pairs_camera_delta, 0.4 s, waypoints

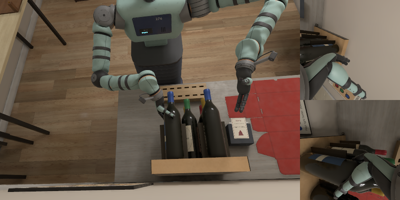R 95 87 833, 68 68 -28, -4 42 91, 81, tips 13 -11 103, 18 90 104, 3 90 105. L 292 -10 601, -51 48 -72, -11 -86 -50, 81, tips 12 11 103, 18 -89 104, 3 -89 106. Base. Camera 1140, -12 -39 -91

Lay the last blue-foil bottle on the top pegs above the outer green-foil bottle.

R: position x=-53 y=-51 z=+16 thumb thumb_x=+0 thumb_y=+0 thumb_z=+0 index index_x=+0 index_y=+0 index_z=+0 middle middle_x=+0 middle_y=+0 middle_z=+0 | L: position x=+0 y=+0 z=+0 rotation rx=+0.0 ry=+0.1 rz=+0.0 thumb thumb_x=+0 thumb_y=+0 thumb_z=+0 index index_x=-1 index_y=+1 index_z=+0 middle middle_x=+0 middle_y=+0 middle_z=+0 | base forward=+0 left=+0 turn_left=+0.0
